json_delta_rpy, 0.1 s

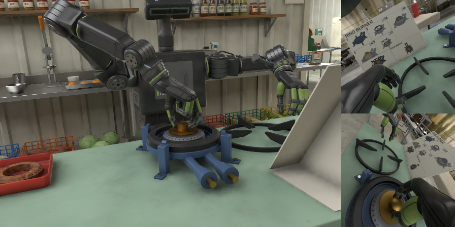R 464 -100 94, 0 0 -100, 44 90 0, 26, tips 16 25 124, 24 65 125, 6 66 125, -10 43 56, -22 42 51. L 429 274 75, 15 -22 -97, -99 0 -15, 32, tips 15 -23 124, 21 -71 125, 4 -70 125, -12 -71 121, -27 -73 110. Base. Camera 1195 -368 325, -92 29 -25, 31 95 -5

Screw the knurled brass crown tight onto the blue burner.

{"right": {"position": {"x": 0.3, "y": -0.2, "z": 2.0}, "grip": 0.31, "thumb": {"thumb_x": 0.1, "thumb_y": -2.3, "thumb_z": 0.1}, "index": {"index_x": -0.5, "index_y": 2.4, "index_z": 0.0}, "middle": {"middle_x": 0.1, "middle_y": 2.3, "middle_z": 0.0}}}
